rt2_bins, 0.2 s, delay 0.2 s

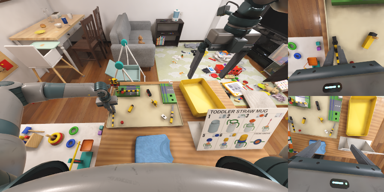R 444 -277 422, 0 0 -100, 0 -100 0, 128. L 490 232 30, 0 0 -100, 12 -99 0, 17. Camera 129 -2 697, 60 -1 -80, -2 -100 0

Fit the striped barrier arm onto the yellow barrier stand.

0 128 128 128 128 128 128 0 128 128 128 128 128 128 221
